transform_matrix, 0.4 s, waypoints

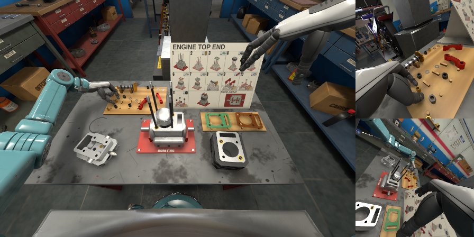R 433 -218 327, 0 0 -100, 50 87 0, 96, tips 15 -12 123, 21 106 124, 4 106 125. L 635 340 27, -13 -35 -93, -94 34 0, 12, tips 15 -28 124, 15 -65 125, 6 -44 75. Base. Head 0 55. Camera 181 0 495, 57 0 -82, 0 -100 0
right matrix: -0.867 0.499 0.001 0.433 0.499 0.867 -0.001 -0.218 -0.002 0.000 -1.000 0.327; gripper: 0.096; thumb: 0.015 -0.012 0.123; index: 0.021 0.106 0.124; middle: 0.004 0.106 0.125
left matrix: -0.317 -0.940 -0.125 0.635 -0.871 0.341 -0.353 0.340 0.374 -0.003 -0.927 0.027; gripper: 0.012; thumb: 0.015 -0.028 0.124; index: 0.015 -0.065 0.125; middle: 0.006 -0.044 0.075
base: 0.000 0.000 0.000
head: 0.001 0.959

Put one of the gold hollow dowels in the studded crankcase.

left matrix: -0.317 -0.940 -0.125 0.635 -0.872 0.341 -0.352 0.340 0.374 -0.003 -0.928 0.022; thumb: 0.014 -0.027 0.124; middle: 0.006 -0.043 0.075
head: -0.001 0.960
